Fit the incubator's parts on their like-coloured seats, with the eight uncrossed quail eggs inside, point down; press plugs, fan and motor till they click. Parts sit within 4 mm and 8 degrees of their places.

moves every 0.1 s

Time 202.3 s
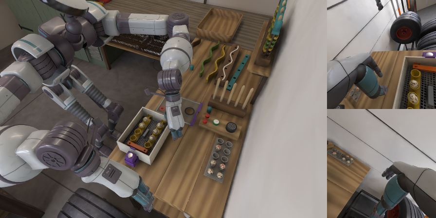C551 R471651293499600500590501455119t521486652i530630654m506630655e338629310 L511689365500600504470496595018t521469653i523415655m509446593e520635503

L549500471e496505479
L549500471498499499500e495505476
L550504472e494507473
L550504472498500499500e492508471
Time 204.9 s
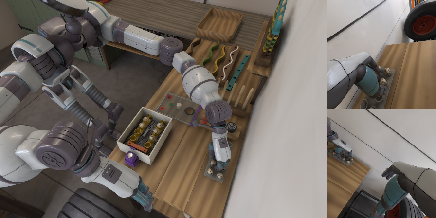C551 R471651293499600500590501455119t521486652i530630654m506630655e338629310 L556711340497600500469500595018t521469653i523415655m509446593e508653471

L500500500t500496500i500503500
Lt500492500i500506500
Lt500489500i501509500
Lt500495500i501510500
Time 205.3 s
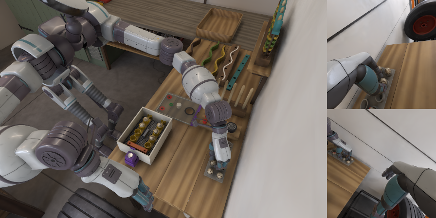C551 R471651293499600500590501455119t521486652i530630654m506630655e338629310 L556712340497600500469500595007t521461654i523421655m509446593e508653471

Li500505500
Lt500497499i500501499m500500499
Lt501492497i501503498m500500496
Lt501493498
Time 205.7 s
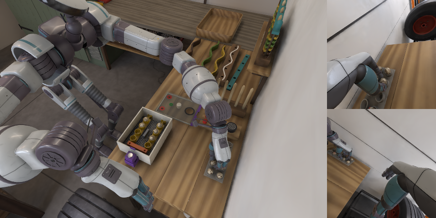C551 R471651293499600500590501455119t521486652i530630654m506630655e338629310 L556712340497600500469500595006t521460653i524422655m509446591e508653471

L500494500t501493499i501506499m500500496e501493500
L500484500m500500496
L500477500m500500496
L499479500m500500496
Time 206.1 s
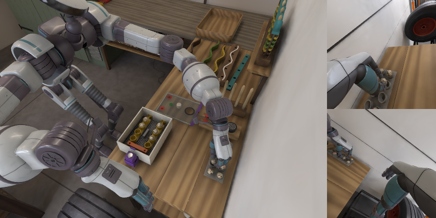C551 R471651293499600500590501455119t521486652i530630654m506630655e338629310 L556705340497600499469500595006t521460654i524422655m509446586e509650472

L500484500
L500491500t501494498m500500496
L500496500
hold
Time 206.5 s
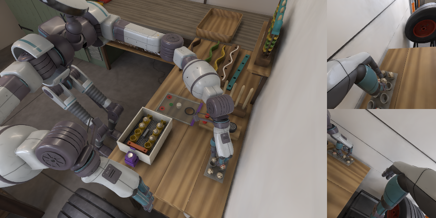C551 R471651293499600500590501455119t521486652i530630654m506630655e338629310 L556702340497600500469500595006t521460653i524422655m509446582e509648472

hold
hold
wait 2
L490493501
L478485503499500500500
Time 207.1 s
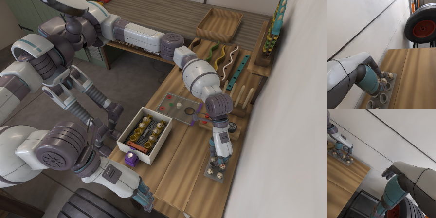C551 R472651293499600500590501455119t521486652i530630654m506630655e338629310 L553700340497600499469500595006t521460653i524422655m509446581e510647472

L464477508498500499500e513486529
L455476513498500499500e514483534
L449477517498500500500e513484535
L447482519498500500500e511487534
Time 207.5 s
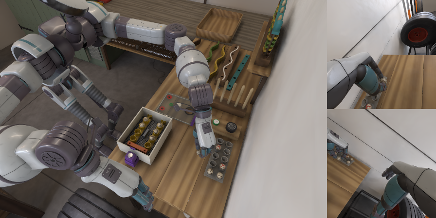C551 R471651293499600500590501455119t521486652i530630654m506630655e338629310 L535691346499600496469504595006t521460653i524422655m509446581e515641485

L447486521498501500500e509489532
L446488523498501500500e507491528
L446490525e506493527
L446493526499500501500e505494524
